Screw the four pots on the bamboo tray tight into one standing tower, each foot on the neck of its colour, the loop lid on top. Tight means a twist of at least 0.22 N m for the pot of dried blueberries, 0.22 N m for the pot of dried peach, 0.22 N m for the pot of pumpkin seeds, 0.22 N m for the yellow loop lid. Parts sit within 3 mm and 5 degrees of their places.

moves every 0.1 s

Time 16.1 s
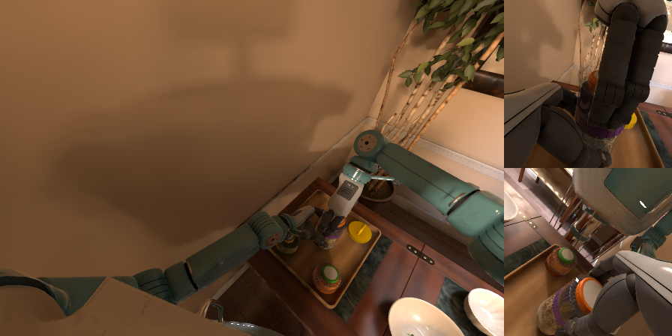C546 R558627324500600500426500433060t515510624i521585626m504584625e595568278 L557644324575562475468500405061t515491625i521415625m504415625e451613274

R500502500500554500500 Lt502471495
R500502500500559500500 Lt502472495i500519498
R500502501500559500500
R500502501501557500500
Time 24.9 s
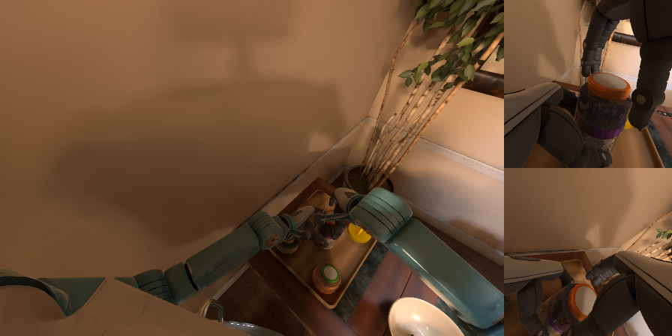C546 R558623324500600500517500599086t514496624i522596626m504597626e603593249 L557644324575562475468500405061t516490624i521415625m504415625e451613274

R501475496500449501500
R501477491499449501500t501501500
R502481485499449501500
R503487480500448501500
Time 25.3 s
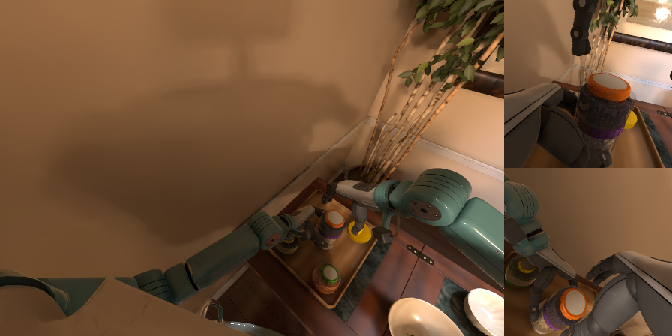C546 R558614321501600500447501585085t515497624i522596626m504597626e616580247 L557644324575562475468500405061t515491624i521415625m504415625e451613274

R504493476500448501500
R504497475500449501500
R503499474499449500500
R501501474499448500500
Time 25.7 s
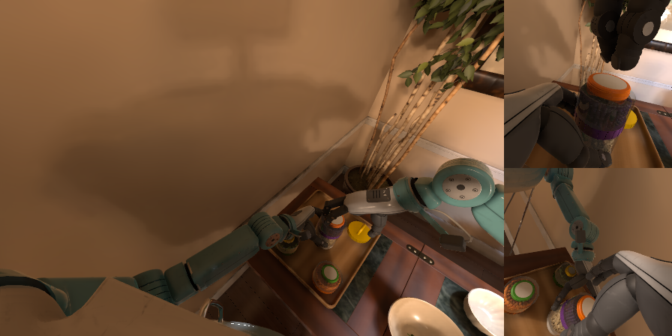C546 R560612311501600501404500528085t515497624i522596626m504597626e620575247 L557644324575562475468500405061t515491624i521415625m504415625e451613274

R499504475499448500500
R495510476499448500500
R490517477499451500500
R483528478499464500500
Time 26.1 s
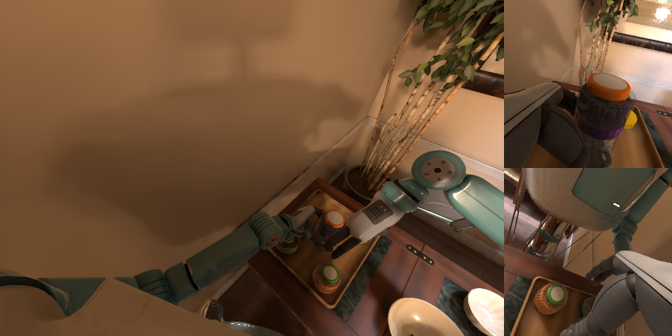C546 R558616301500600501410500457085t515497624i522596626m504597626e615576255 L557644324575562475468500405061t515491624i521415625m504415625e451613274

R480536479499479500500
R485535484499490500500
R492527492
R497515498
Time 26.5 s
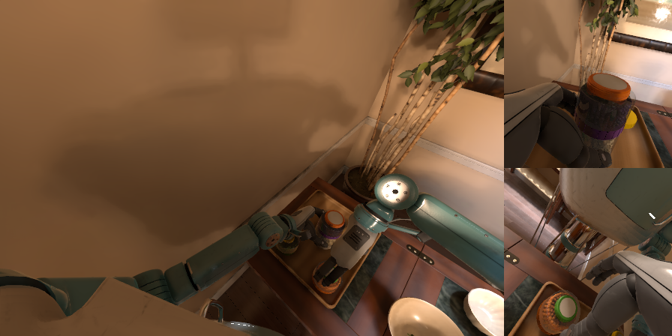C546 R552629294500600500420500440085t515497624i522596626m504597626e610582255 L557644324575562475468500405061t515491624i521415625m504415625e451613274

hold
R500500500
hold
hold
R500510500
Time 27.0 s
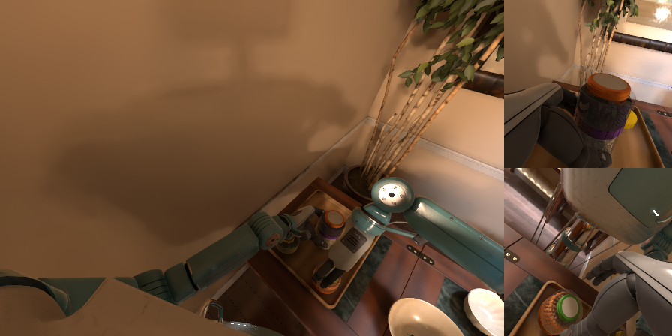C546 R552630294500600500420500440085t515497624i522596626m504597626e610582255 L557644324575562475468500405061t515491624i521415625m504415625e452613274

R500521500
R500530500
R500532500t500504500i500498500m500498500
R500527500t500510500i500492500m500492500 Lt501472496i500519498
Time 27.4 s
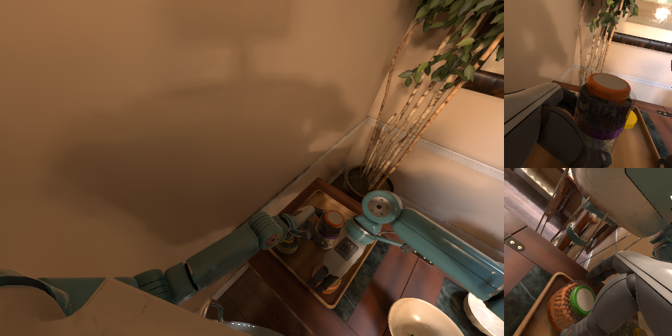C546 R552642294500600499420499440082t515499624i522595626m504596626e607586254 L557644324575562475468500405061t515491624i521415625m504415625e452613274

R501519500t500513500i500489500m500489500
R500510500t500513500i500489500m500488500
Rt500501500i499500500m500497500
Rt500508500i499496500m500499499
Rt501521498i499488499m500496499
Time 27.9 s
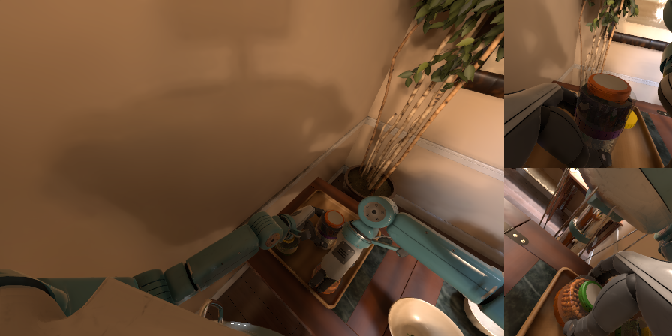C546 R552646294500600500420500440064t515508624i521587626m504587625e606588254 L557644324575562475468500405061t515491624i521415625m504415625e452613274

Rt502533494i500480498m500491498
R500495500t502531495
R500485500t502532493i499477497m501487498
R500470501500499500500
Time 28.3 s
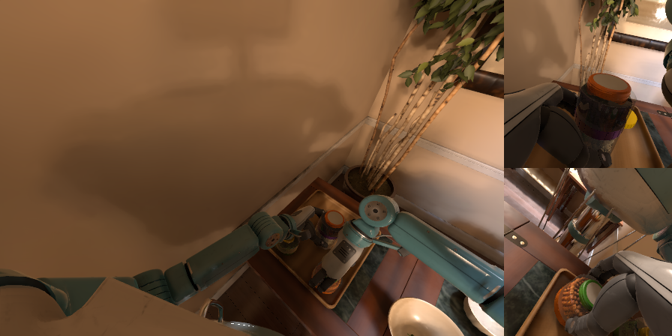C546 R552644294500600500420500440060t515511624i522586625m504586625e607587254 L557644324575562475468500405061t515491624i521415625m504415625e451613274

R500455501500496500500
R500445504500492500500t502531494i499478497
R501441510500490500500
R501444521500488500500t502528495i499481498m500489499e495470531
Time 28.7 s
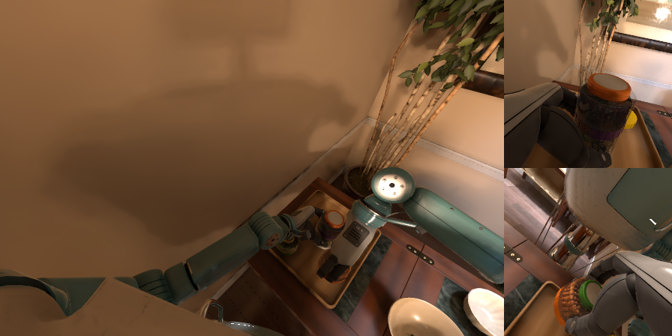C546 R552623296500600501426500433060t515511624i521585625m504585625e609580259 L557644324575562475468500405061t515491624i521415625m504415625e451613274

R502452534499488500500t502526496i499483499m500490499e491457540
R503463546499488500500t501525496m500491499e482453544
R504475553500488500500t501523497i499484499e472455543
R504485549501490500500m501492499e467462537
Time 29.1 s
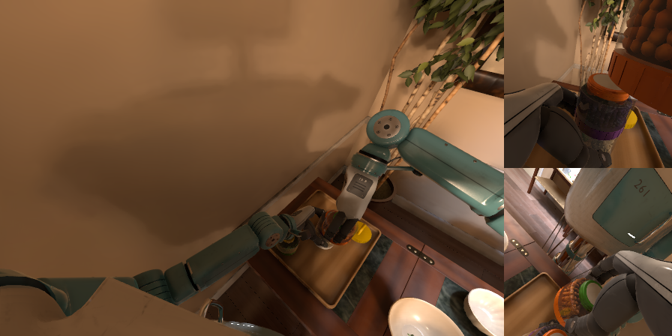C546 R553606313500600499439499421060t515510624i521586625m503586625e601562276 L557644324575562475468500405061t515491624i521415625m504415625e451613274

R504491538501493500500e470472527
R503495523501496500500t501525497m501491499
R501499510501498499500t502527495i499482498
Rt502529495i499481498m501490499
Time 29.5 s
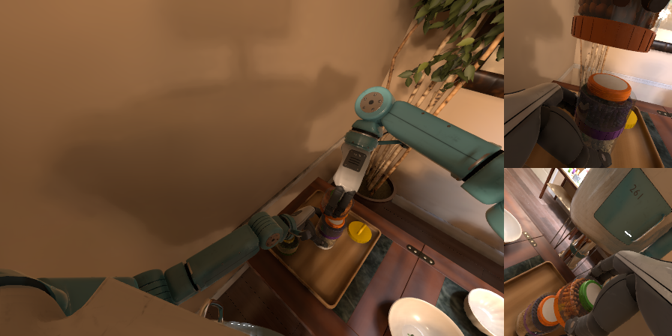C546 R554604325500600500445500417060t515510624i521586625m504585625e592554284 L557644324575562475468500405061t515491624i521415625m504415625e452613274

Rt502530494i499480497m501489498
Rt502531494
R501501500
R504505499t502530494i499480498
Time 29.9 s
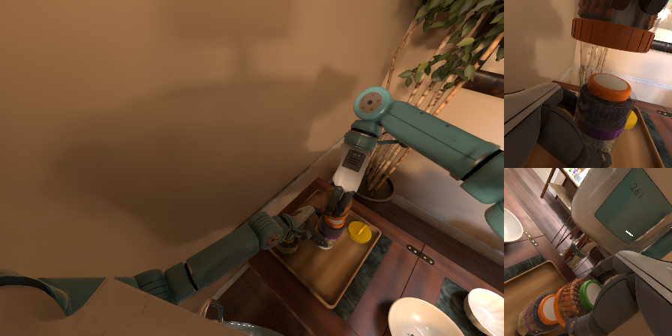C546 R555604325500600500445500417060t515510624i521585625m504585625e592554284 L557644324575562475468500405061t515491624i521415625m504415625e452613274

R508511498
R510518497t502528495i499482498m500490498
R509522498t502527496m500491499
R505519499t501526496i499483499
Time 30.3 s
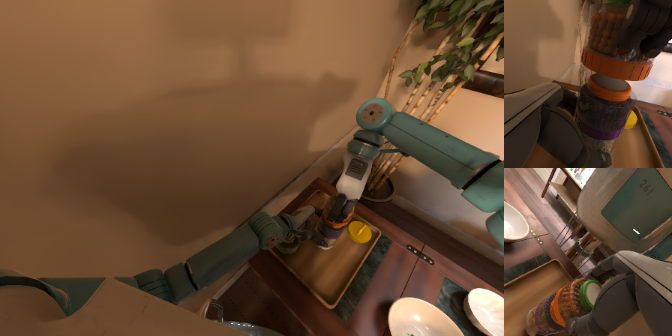C546 R558611324500600500445500417060t515510624i521585625m504585625e594557282 L557644324575562475468500405061t515491624i521415625m504415625e451613274

R502514499t501525496
R500509500i499484499
R500506500
R500504500500503500500
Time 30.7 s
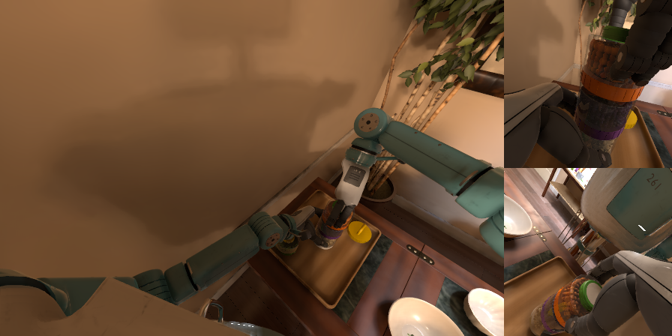C546 R558615324500600500445500417060t515511624i521586625m503586625e593560282 L557644324575562475468500405061t515491624i521415625m504415625e451613274

R500502500500507500500t501526496i499482499
R500501500500519500500
R500501500500531500500e525505483
R500502500500544500500
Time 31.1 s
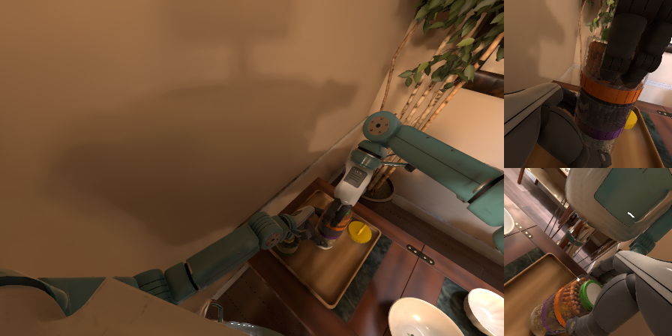C546 R558615324500600500426500433060t515511624i521586626m503586625e599561278 L557644324575562475468500405061t515491624i521415625m504415625e452613274

R500502500500554500500
R500502500500559500500t502527496i499481498m501490499e542507459
R500502501500559500500
R500502501501555500500
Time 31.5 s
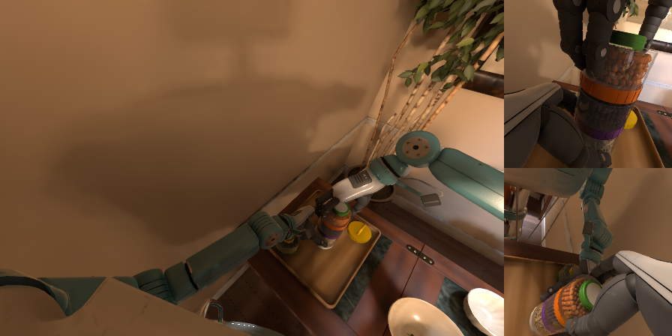C546 R558616324501600500400501506060t515510624i521586626m504585625e614564263 L557644324575562475468500405061t515491624i521415625m504415625e451613274

R500502501501552500500
R500502501500550501500
R501502501500548501500
R501502501500548500500
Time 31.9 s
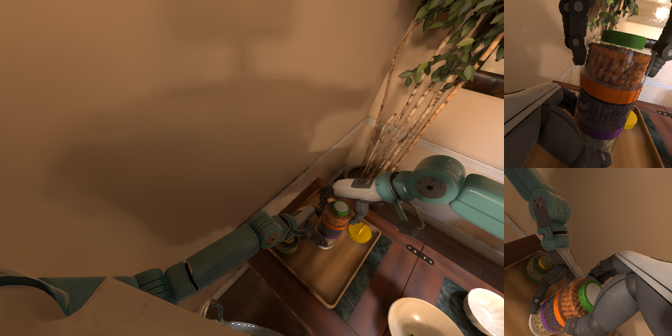C546 R558616324500600499428500570060t515510624i521585625m504585625e622563253 L557644324575562475468500405061t515491624i521415625m504415625e452613274

R500502501501549499500
R500502501501551499500
R501502502501555500500
R501502502500557500500
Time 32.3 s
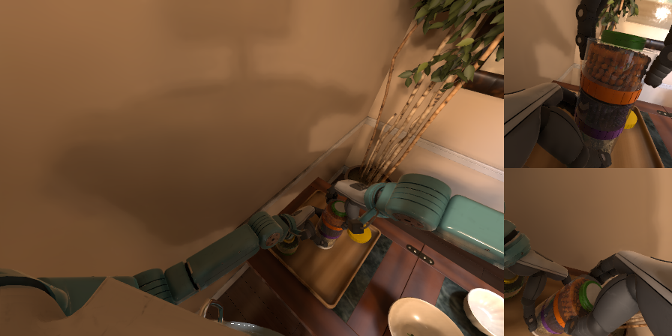C546 R558616324500600500492500600060t515510624i521585625m504585625e618570255 L557644324575562475468500405061t515491624i521415625m504415625e452613274

R501502502500555500500
R501502502501549499500
R502502501501537499500
R502502500500526499500t502530495i499483498
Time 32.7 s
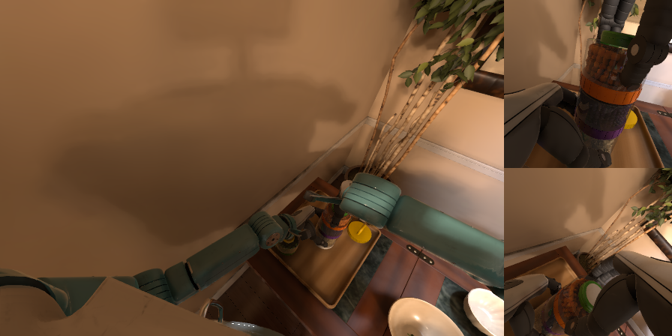C546 R558616324499600500556500583060t515509624i521584625m504584625e605579263 L557644324575562475468500405061t515491624i521415625m504415625e452613274

R502502501500514499500
R501502501500506499500
Lt502471495i499520498m501511498
hold
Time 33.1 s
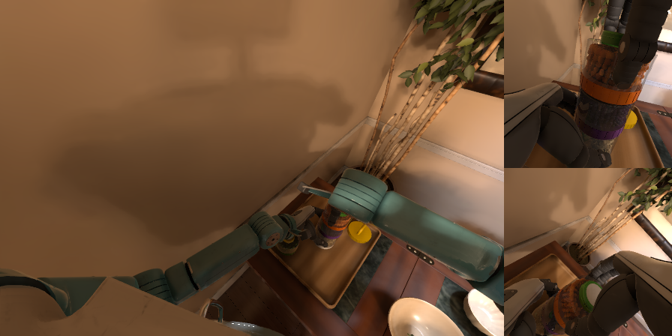C546 R558616324499600500566500575060t514509624i521584625m504584625e602580265 L557644324575562475468500405061t515490624i521415625m504415625e452613274

hold
R500500500500500500500
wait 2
Rt504529495
R500500500
hold
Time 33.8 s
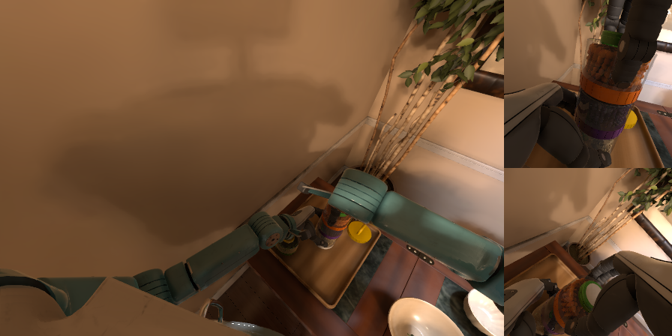C546 R558616324499600500566500575060t515509624i521584625m504584625e602580265 L557644324575562475468500405061t515490624i521415625m504415625e452613274

hold
hold
R501501501500502500500t502524497i499486499m500493499
R502502501500503499500t501509500i500495500m500497500
R502502501500500499500t500499500i500501500m500501500
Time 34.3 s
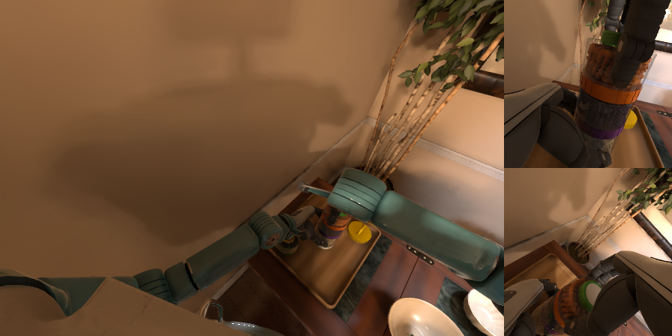C546 R558616324500600500567500574061t515509624i521585625m504584625e601580266 L557644324575562475468500405061t515490624i521415625m504414625e452613274

R501502501500494500500t500499500
R501502500500482500500t500499500i500503500m500503500
R501501500500469500500i500503500m500503500
R500501499500457500500t500496500i500506500m500505500
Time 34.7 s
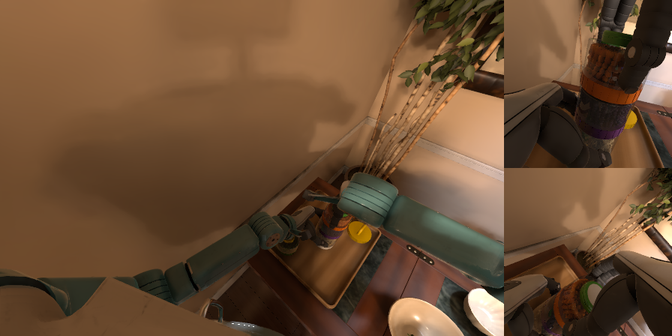C546 R558617324500600500548500588067t516505624i521587625m504587625e607578262 L557644324575562475468500405061t515490624i521415625m504415625e452613274

R500500499500450500500t499493500i500507500m500507500e535479475
R500499499500446500500t499493500i500504500m500505500
R500499499500445501500t499497500
R500499499500447501500t500501500
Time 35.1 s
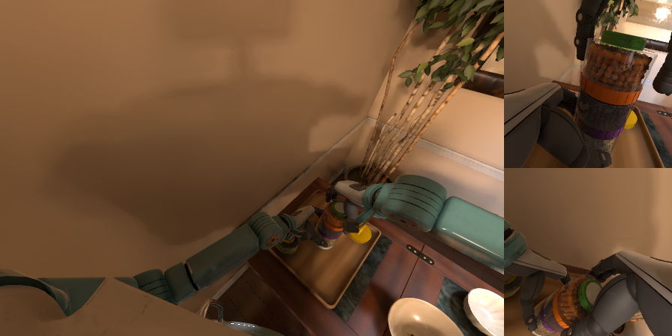C546 R558617324501600499477501597080t515498624i521593626m504593625e619570253 L557644324575562475468500405061t515490624i521415625m504415625e451613274

R500499500500450501500e512474499
R500499501500453501500
R501498501501454502500
R500499500500453502500 Lt502472496
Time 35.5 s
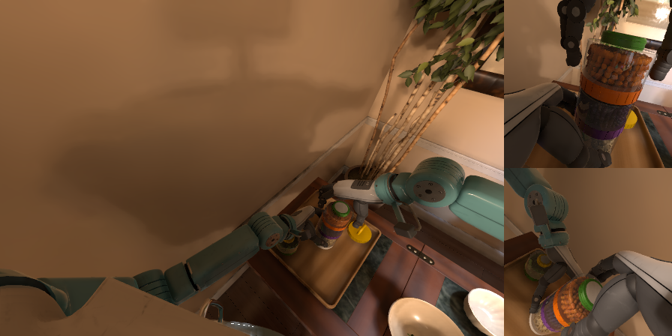C546 R558617324501600500420501560078t515500624i521592626m504593625e622562254 L557644324575562475468500405061t515491624i521415625m504415625e452613274

R500499500500450501500
R499499500500447500500
R499500500501445500500
R500500500501445500500
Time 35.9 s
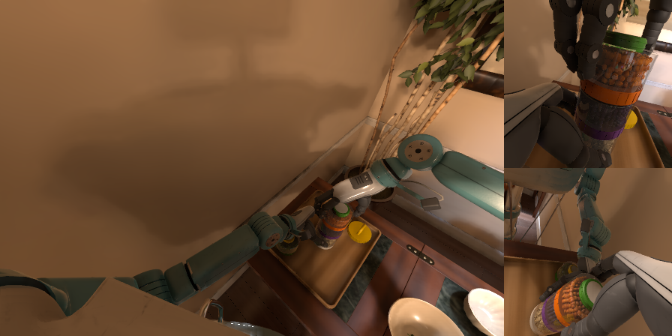C546 R558616324500600500400500491078t515500624i521592626m504593625e612563266 L557644324575562475468500405061t515491624i521415625m504415625e452613274

R500500500500445500500e460491539
R500500500500449499500
R500499500500457499500e466487527
R501500500500469499500t500504500i500496500m500496500
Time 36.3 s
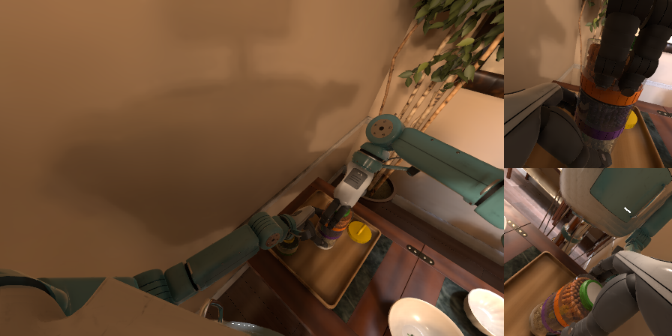C546 R558617323499600500431500428078t515500624i521592626m504593625e598560279 L557644324575562475468500405061t515491624i521415625m504415625e452613274

Rt500510500i500490500m500490500
R500501500500499499500t500512500i500489500m500488500 Lt503471495
R500500500500507499500t500503500i499500500m500498500
R501500500500513500500t500507500i499496500m500500499
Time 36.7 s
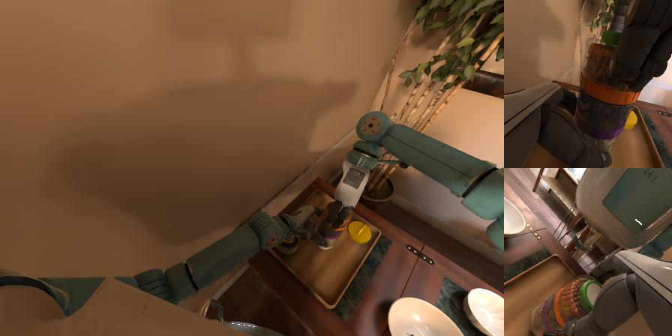C546 R558616324500600500437500422063t515507624i521586626m504585626e595559281 L557644324575562475468500405061t516491624i521415625m504415625e452613274

R501501500500524500500t501520499i499489500m501496499
R500501500500535500500t502530496i500480498m501490498
R500501500500545500500e536505472
R500501500501550500500t503530494i499477497m500486498
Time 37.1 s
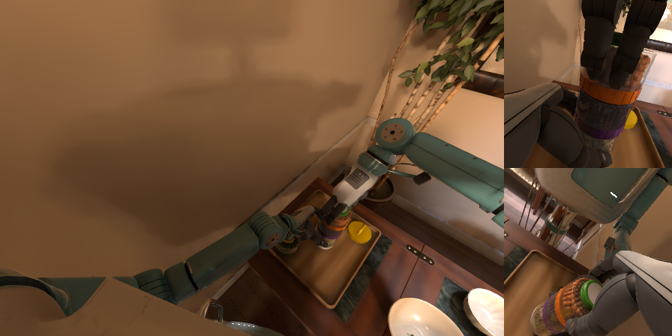C546 R558616324501600500409500458061t515511625i522585626m504587625e606561273 L557644324575562475468500405061t516491624i521415625m504415625e451613274

R499501500500553500500
R500501500500553501500
R500501501501551501500e527494469
R500501501501549500500
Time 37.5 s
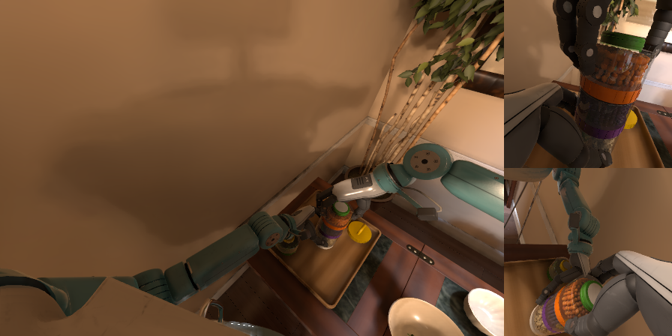C546 R558616324500600500405500531060t516510624i522585626m504585625e619561259 L557644324575562475468500405061t516490624i521415625m504415625e451613274

R500501501500546500500e513497481
R500501500500545501500t502528495i499480497m500489498 Lt500472496
R500501500500545500500i499481498
R500501501500546500500t501527496m500490499
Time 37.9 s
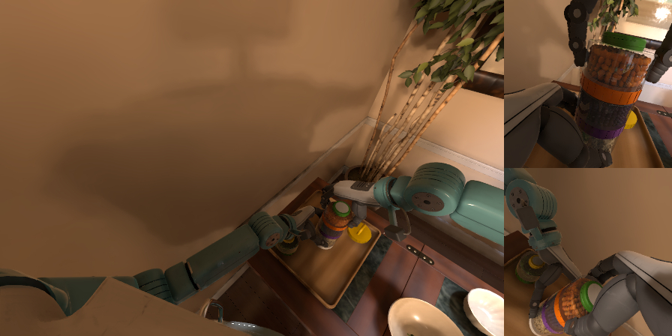C546 R558617323501600500443501582060t516510624i522584625m504585625e623561253 L557644324575562475468500405061t516491624i521415625m504415625e452613274

R500501502500547500500i499482498
R501501502501549500500t501526496i499483498
R501501502501547500500
R501501502501541500500
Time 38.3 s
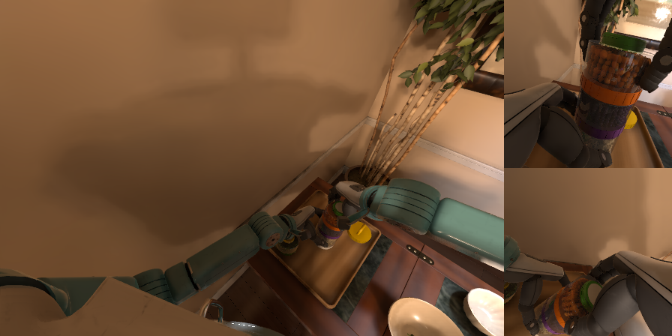C546 R558617324500600500506500600060t515509624i522584625m504585625e617569257 L557644324575562475468500405061t515491624i521415625m504415625e452613274

R501500502500534500500t501526497m501491499
R501500501500528499500i499484499 Lt502471495m500512498
R501501501500523499500t504525497
R501501501500518499500t507527496i498485498e487504511
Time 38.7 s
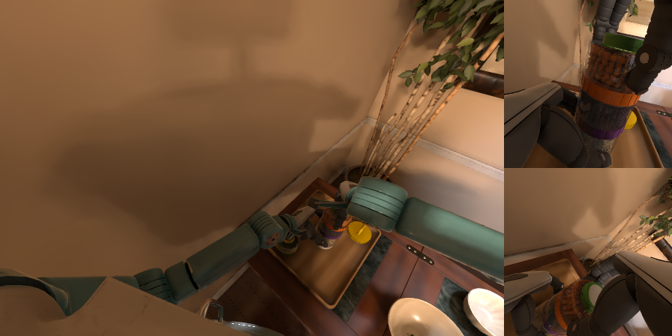C546 R558617324500600500545500589061t511508624i522583626m505585625e609574263 L557644324575562475468500405061t515490624i521415625m504415625e452613274

R501501500500512500500t509530496i498484498
R502501500500506500500t509531495i498483497m499490498
Rt510531495
hold
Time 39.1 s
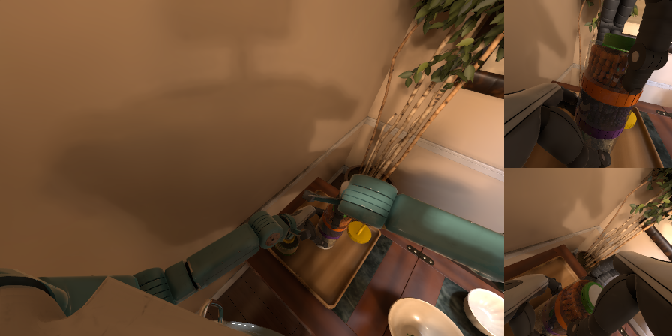C546 R558617324499600500554500584060t511508624i522582625m504584625e607575264 L557644324574562474468500405061t514490624i521415625m504414625e451613274

Rt510530496i498484498
L500500500500500500500
hold
hold
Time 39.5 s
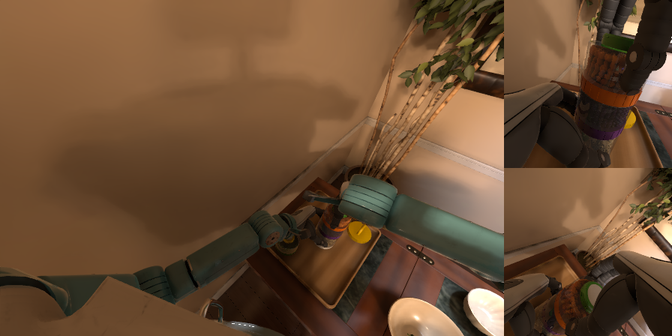C546 R558617324499600500554500584060t514508624i522583625m504584625e607575264 L557644324574562474467500406061t514490624i521415625m504414625e451613275

hold
Lt504474496i499519498m500511498
Rt509529496m500492499 Lt502488499i500508499m500505499
Lt500501500i500499500m500499500
Lt500501500
Lt500502500i500499500m500499500
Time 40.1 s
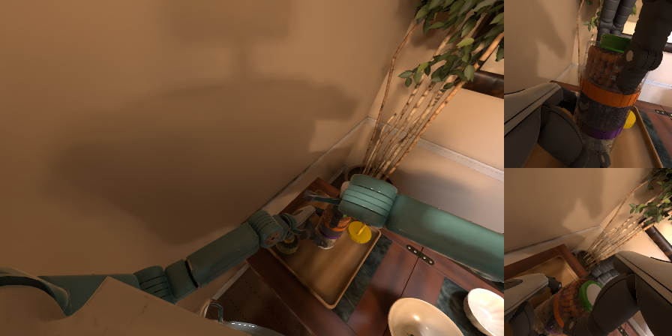C546 R558617324500600500554500584060t518508625i522583625m504583625e607575264 L557644324574562474467500406064t513492624i521412625m504412625e451613275

R500500500 Lt501502500i500499500m500499500
Rt502529496i498484498 Lt501504500i500497500m500497500
Lt501510500i499491500m500491500
Lt501510500i499489500m500490500
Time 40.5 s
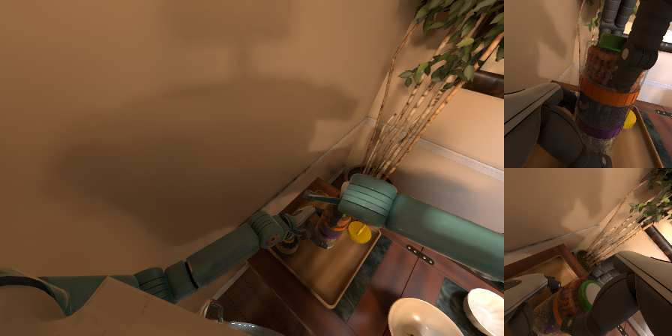C546 R558617324500600500555500584060t520509625i521584625m503583625e607575264 L557644324574562474467500405073t514496624i521408626m504408626e451613275

Rt499529495 Li500494500m500494500
Lt501503500i500501500m500499500
Lm500502500
Rt498526496i500484498m501493499
Rt499511500i500493500m500497500
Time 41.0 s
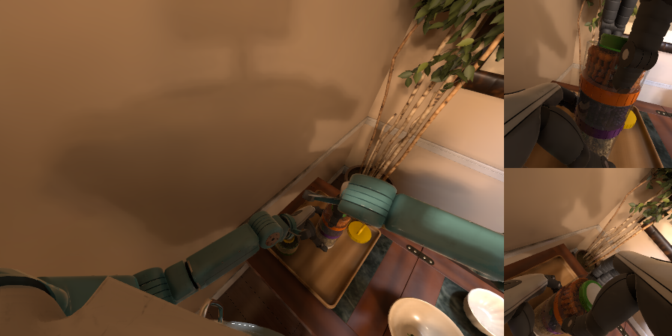C546 R558617324500600500555500584060t519509625i520584625m503584625e607575265 L557644324574562474467500405084t515503624i521404626m504403626e451613274

Rt500499500i500499500m500499500 L499500500500499500500
R500500500500499500500t501499500i500501500m500501500 L497499501
Rt501499500i500502500m500502500 L496498501
R499498500t500499500i500502500m500503500 L493495502
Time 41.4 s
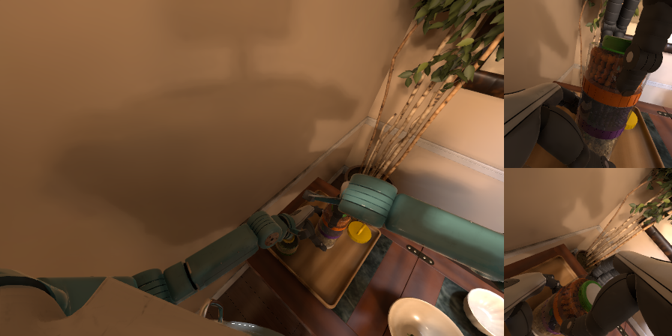C546 R558617324500600500554500584064t520506625i521586625m503585625e607575264 L556643324575562475468500405084t515503624i521404626m504404626e451613274

R500496500t500497500i500504500m500504500 L489492503
R500491500500495500500t498492500i500509500m501509500 L479484507500498500500
R499486500500487500500t497491500i500509500m501509500 L468474510500495500500e472499502
R493478499500477500500t497493500 L458471505500490500500e466501489
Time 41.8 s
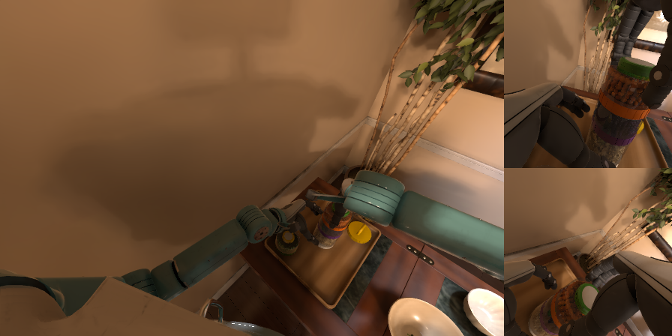C546 R558614324500600500547500588079t518500625i521594625m504593625e609573264 L548637327575562478472500404084t515503624i521404626m504404626e444614274

R484470498500468500500t497497500 L452475496500484500500e470505467
R471478495500462500500t498500500 L449482486500481500500e476506445
R459495493500459500500 L447489478500481500500
R452514492500464500500 L449494475500485500500
